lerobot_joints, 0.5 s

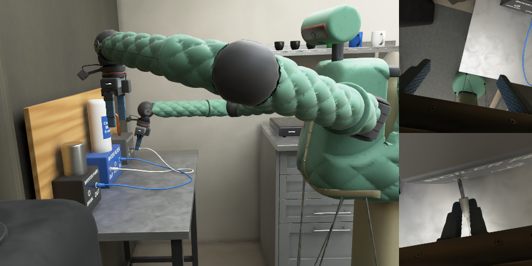R joints 70 60 -67 86 73 -79 25, 897 -530 81, 29 0 -96, -1 -100 0, 13. L joints 113 47 -96 98 -74 98 -128, 784 243 362, 0 0 -100, 0 -100 0, 110. Torso joints 650. Base. Camera 521 1230 523, 2 -98 -21, -100 -2 -4
{"right_j1.pos": 69.7, "right_j2.pos": 60.2, "right_j3.pos": -67.1, "right_j4.pos": 86.1, "right_j5.pos": 72.8, "right_j6.pos": -78.5, "right_j7.pos": 24.5, "right_grip.pos": 12, "left_j1.pos": 112.7, "left_j2.pos": 46.7, "left_j3.pos": -96.5, "left_j4.pos": 98.3, "left_j5.pos": -73.5, "left_j6.pos": 97.6, "left_j7.pos": -128.2, "left_grip.pos": 100, "t1.pos": 649.8, "forward.pos": 0.0, "left.pos": 0.0, "turn_left.pos": 0.0}

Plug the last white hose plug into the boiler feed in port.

{"right_j1.pos": 70.2, "right_j2.pos": 58.1, "right_j3.pos": -67.0, "right_j4.pos": 82.9, "right_j5.pos": 72.4, "right_j6.pos": -78.7, "right_j7.pos": 23.1, "right_grip.pos": 0, "left_j1.pos": 112.7, "left_j2.pos": 46.7, "left_j3.pos": -96.5, "left_j4.pos": 98.2, "left_j5.pos": -73.5, "left_j6.pos": 97.6, "left_j7.pos": -128.2, "left_grip.pos": 100, "t1.pos": 649.8, "forward.pos": 0.0, "left.pos": 0.0, "turn_left.pos": 0.0}
